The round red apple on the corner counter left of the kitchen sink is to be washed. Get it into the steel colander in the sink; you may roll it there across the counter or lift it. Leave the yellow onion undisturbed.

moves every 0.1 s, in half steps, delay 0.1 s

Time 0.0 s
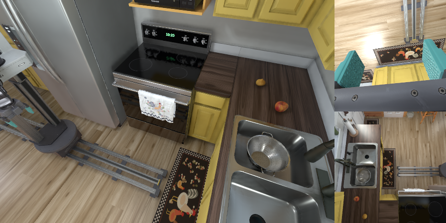C549 R295677392500600500537500593094e278628410

hold
B501500500
B504500501
B508500502
B513500503
B517500505
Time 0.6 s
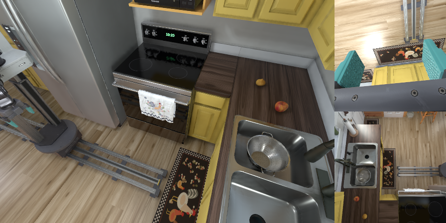C549 R298677392500600500536500593094e281628410

B521500506
B525500506
B528500507
B532499508
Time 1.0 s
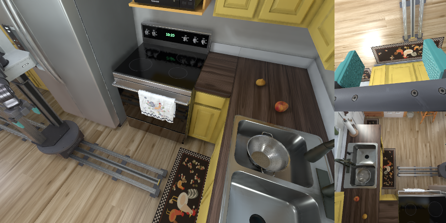C549 R309677390500600500535500594094e293628408

B536499509
B540499510
B543498511
B545498512
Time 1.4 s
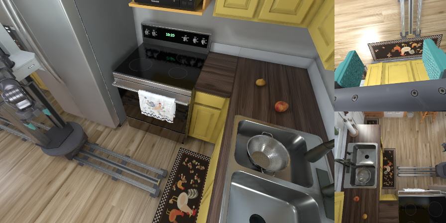C549 R328677388500600500532500595094e312628404

B549498513
B553497514
B556496515
B559495515
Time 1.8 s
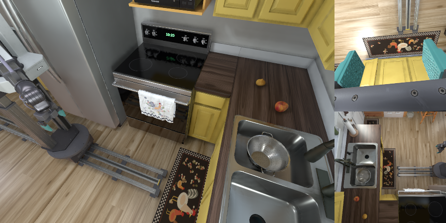C549 R352677385500600500528500596094e337628400

B561494515
B564493516
B565492517
B568491518
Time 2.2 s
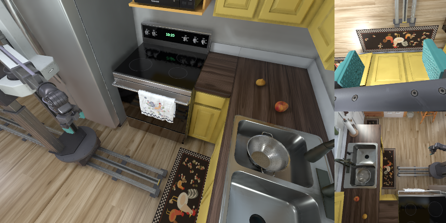C549 R383677381500600500523500597094e367628395

B569490518
B570489518
B571488518
B571487518
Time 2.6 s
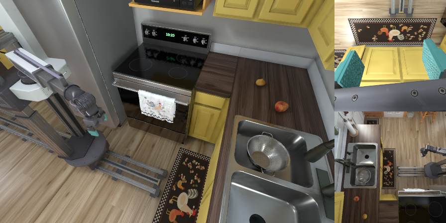C549 R417677377500600500518500598094e400628390

B572485518
B572484519
B572483519
B573482519
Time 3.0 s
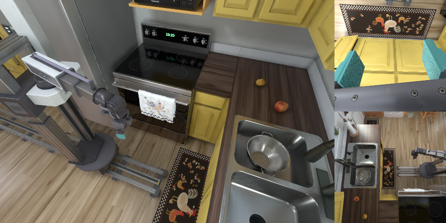C549 R451677372500600500512500599094e434628385

B571482519
B571480519
B570479518
B568479518
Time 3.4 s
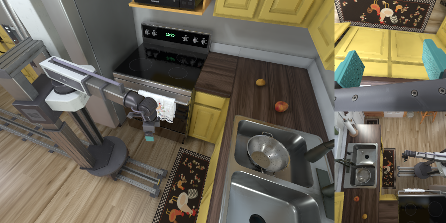C549 R486677368500600500506500600094e468628380

B567478518
B566477518
B565477517
B561477516
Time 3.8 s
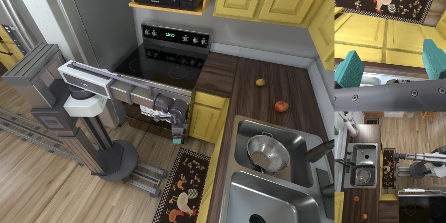C549 R519677365500600500501500600094e500628375

B559477516
B556478516
B554477515
B551478514
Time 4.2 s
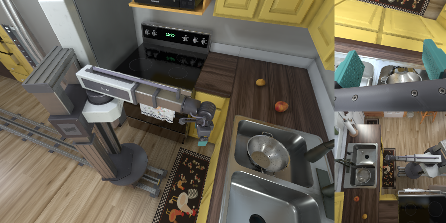C549 R547677362500600500496500600094e527628371

B548479513
B545479513
B542480512
B539481511
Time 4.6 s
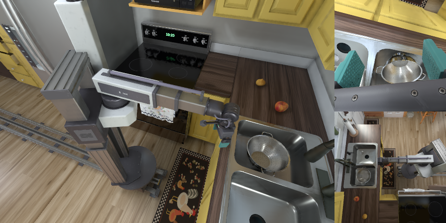C549 R571677360500600500492500600094e550628368

B536483510
B532484510
B520489509
B507497507
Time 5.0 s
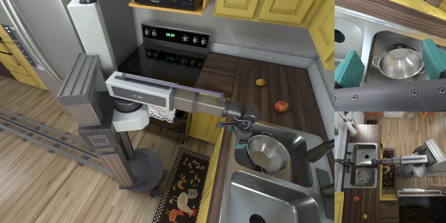C549 R588677358500600500489500599094e565628366

B499501506
B498501505
B499500504
B500499503
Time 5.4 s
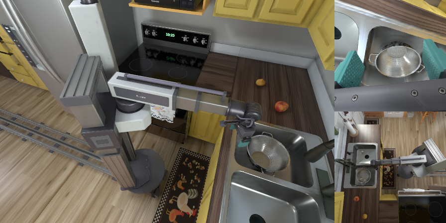C549 R589677361500600500487500599094e565628368

B501500502
hold
hold
hold
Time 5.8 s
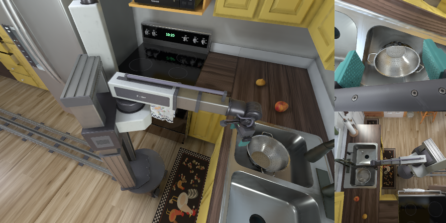C549 R589677362500600500487500599094e565628369

hold
hold
hold
R500508500e500508500
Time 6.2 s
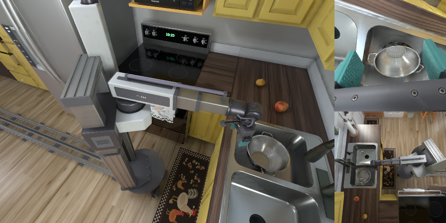C549 R589677362500600500487500599094e565628369

R500520500e500520500
R500536500e500534500
R500548500e500544500
R500558500e500548500
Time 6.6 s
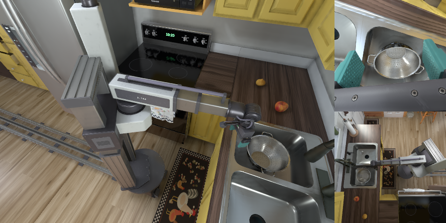C549 R589681361500600500487500599094e565634369

R500562500e500548500
R500562500e500548500
R500562500e500548500
R500560500e500548500
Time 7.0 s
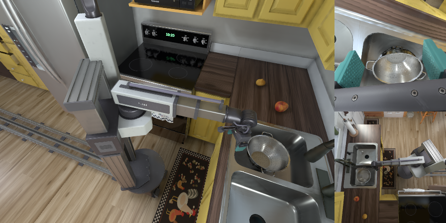C549 R589692361500600500487500599094e565644369

R500562500e500548500
R500560500e500548500
R500562500e500548500
R500562500e500548500
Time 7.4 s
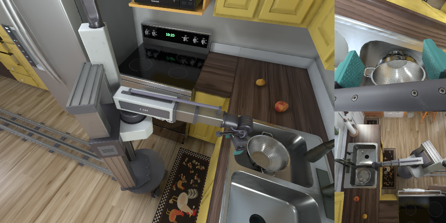C549 R589702362500600500487500599094e565654369

R500560500e500548500
R500556500e500548500
R500546500e500546500
R500528500e500528500
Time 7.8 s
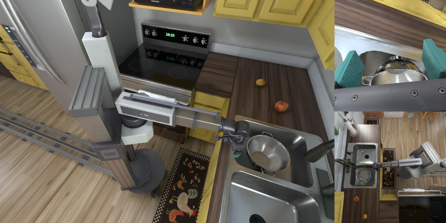C549 R589712362500600500487500599094e565664369

hold
hold
hold
hold
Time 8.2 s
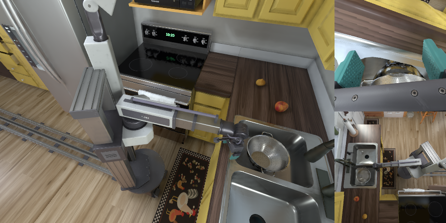C549 R589714362500600500487500599094e565665369

R509500507499508503500
R521500515500516506500
R534500527500526511500
R544498534500534515500
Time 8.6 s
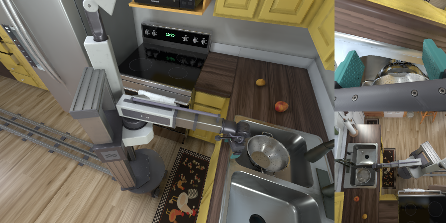C549 R593714364496600500497500600094e570665371

R548498539500538515500
R550496540502540516500
R548496541504540516500
R550496540506540515500
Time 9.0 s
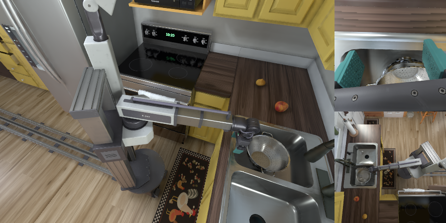C549 R602713372485599503524500597094e585665376

R548496541506540515500
R548496541506538515500
R551494542508538514500
R551494542510540513500
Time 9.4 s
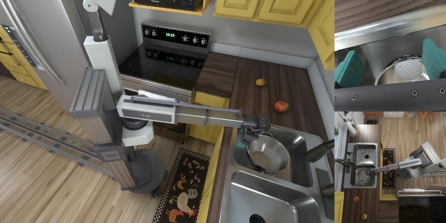C549 R612712381477597512549501587094e599665379

R551492542510540513500
R552490544509540512500
R551490542511538511500
R551490542513538510500
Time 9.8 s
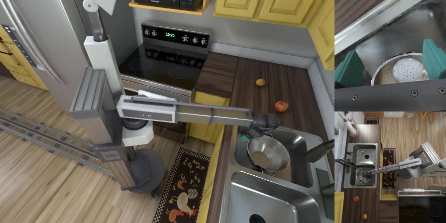C549 R623710389474593525571501570094e610665380

R553490542514540509500
R554490543514540509500
R554488543514540507500
R554486543514540507500
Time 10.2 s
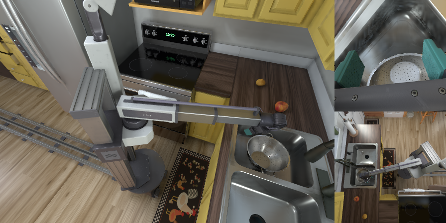C549 R633708398477589540588501548094e620665381

R554486543515540505500
R555486543517538504500
R555484543516538502500
R557484542516540502500
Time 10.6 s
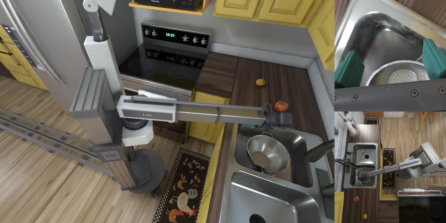C549 R644706406487583554597501523094e626665383

R555484543515540500500
R555482543515540500500
R557482540517540500500
R557482540516540498500
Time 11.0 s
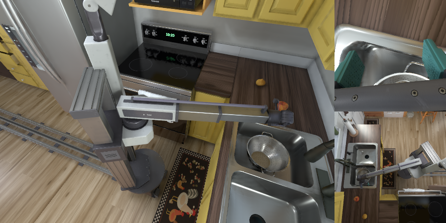C549 R656702415502577564600501496094e630665386

R557482540516540496500
R557480542515540494500
R558480539515540494500
R558480537515540494500
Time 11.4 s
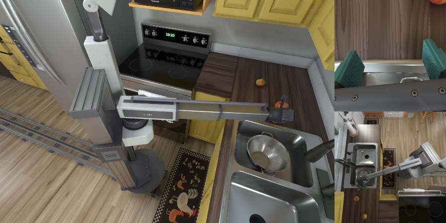C549 R667699423522569569595501469094e631665391

R558478539514540492500
R558478539513540490500
R558478537513542490500
R557478536513540489500
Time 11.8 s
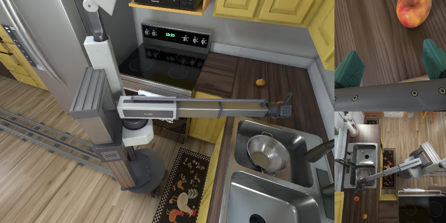C549 R679695430544561566583501444094e633665399

R557476536510540487500
R559476535510540487500
R557476536510540487500
R556474534509540486500
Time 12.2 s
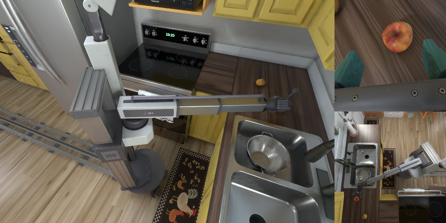C549 R691691438565552556565501424094e634665409

R556474534507542484500
R556476532507540484500
R551476531505538485500
R547478527504534488500
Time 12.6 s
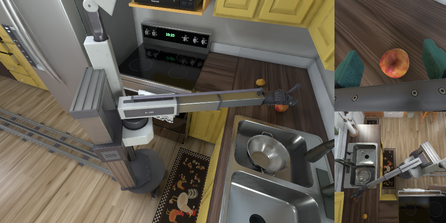C549 R702686444582543538542501409094e637665423

R534482521502526488500
R522488513501516491500
R509494507500508496500
hold
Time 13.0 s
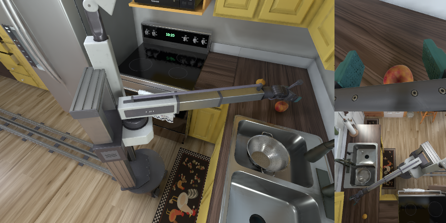C549 R707684447588538528530500404094e639665430

hold
hold
R500502500
R500512500e500512500
R500528500e500528500
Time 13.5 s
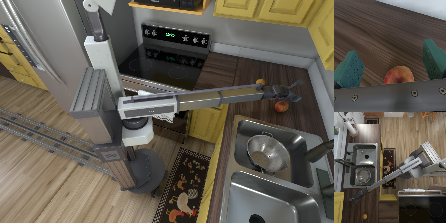C549 R707684447589538527529500404094e639666430

R500546500e500542500
R502558499e502548499
R500560500e502548499
R499558498e502548499
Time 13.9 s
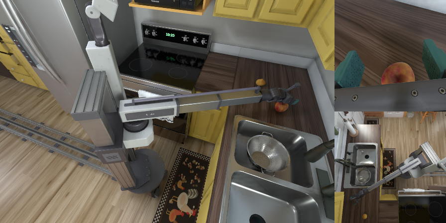C549 R707693447588539527529500404094e639675430

R500554500e500548500
R500554500e500548500
R500554500e500548500
R500556500e500548500
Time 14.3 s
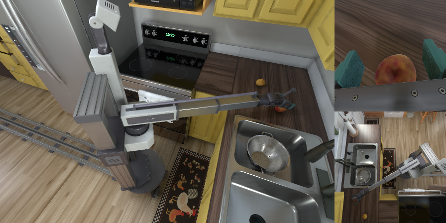C549 R707703447588539527529500404094e639685430

R500554500e500548500
R500546500e498548501
R500532500e497540499
Re497520499
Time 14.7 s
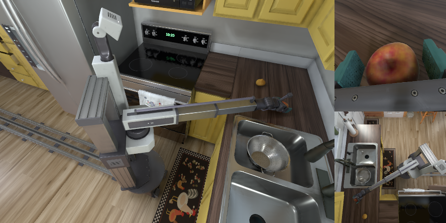C549 R707712447588538527529500404094e639694430

R500502500
hold
hold
R500500500500500500497
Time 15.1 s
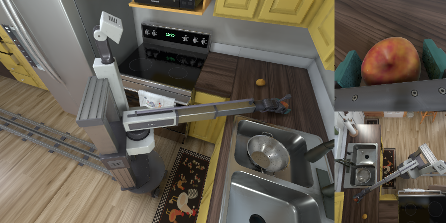C549 R707713447588538527529500404094e639695430

R499500496
R496500495
R496500495
hold
R500500500500500500497
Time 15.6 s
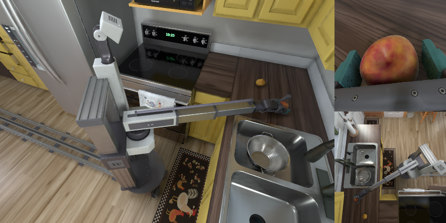C549 R706713446589538527529500404091e639695430

hold
R500500500500500500497
hold
R500500500500500500497
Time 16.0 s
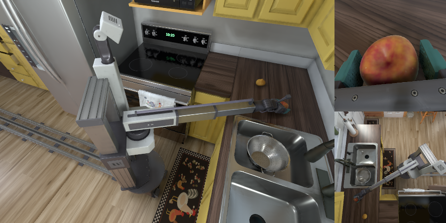C549 R706713446589538527529500404085e639695430

hold
R500500500500500500497
hold
R500500500500500500497
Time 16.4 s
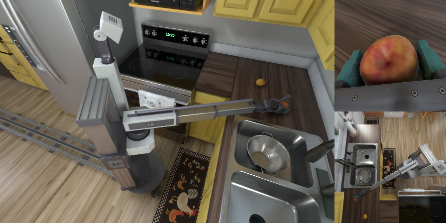C549 R706713446589538527529500404079e639695430

hold
R500500500500500500497
hold
hold
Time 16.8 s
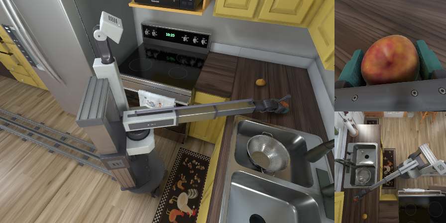C549 R706713447589538527529500404074e639695430

R500498500500500500497
R500492500e500492500
R500478500e500478500
R500462500e500462500
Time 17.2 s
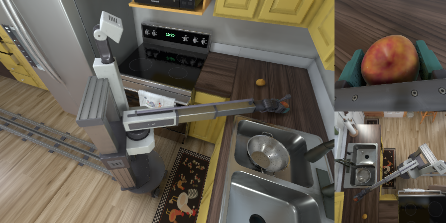C549 R706712447588538527529500404074e639693430

R500448500e497454499
R500438500e497452499
R499438498e497452499
R499440498e497452499
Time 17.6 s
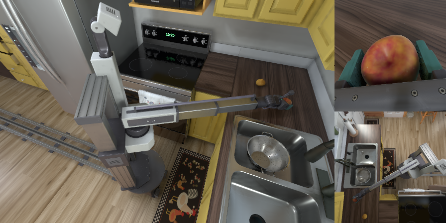C549 R707701447589536527529500404074e638683430

R500442500e498452501
R500442500e498452501
R500446500e500452500
R500444500e498452501
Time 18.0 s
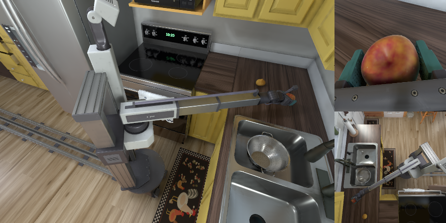C549 R707691446589536527529500404074e638673429

R500444500e498452501
R498444501e498452501
R498448501e500452500
R500458500e503452501
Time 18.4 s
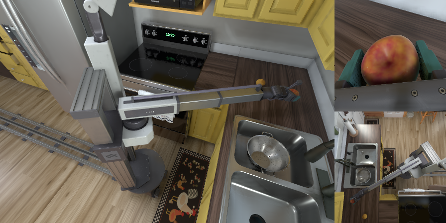C549 R706681447589536527529500404074e638663430

R500472500499500503500e503468501
hold
hold
hold
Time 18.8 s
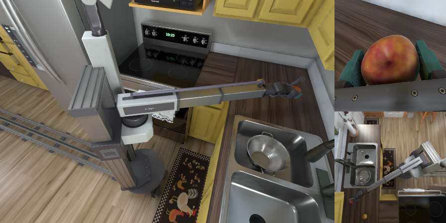C549 R707678447589537527529500404074e639659430

hold
R488512481498500507500
R476526460496500517500
R459542434491500527500
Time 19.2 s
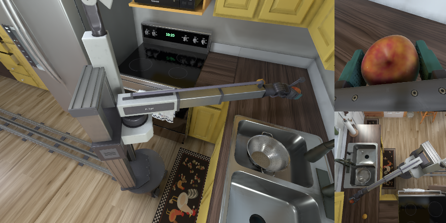C549 R704680443587542527529500404074e637659427

R447552420489500532500
R441554409489500537500
R440554408489500539500
R439554406488500539500
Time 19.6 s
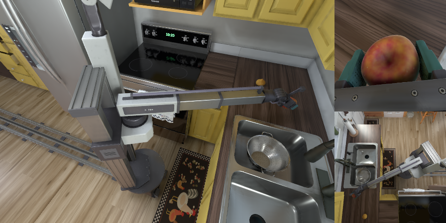C549 R693690426574563523529500404074e632659413

R439550406488500539500
R437546405488500539500
R437544405488500539500
R437540406488500539500
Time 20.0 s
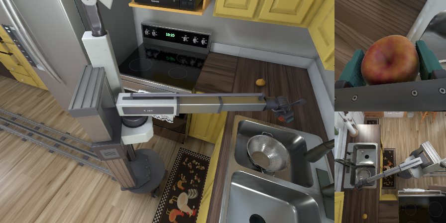C549 R681699408555582517529500404074e629659400

R439536406488500539500
R439530406488500539500
R437526405488500539500
R437522405486500540500
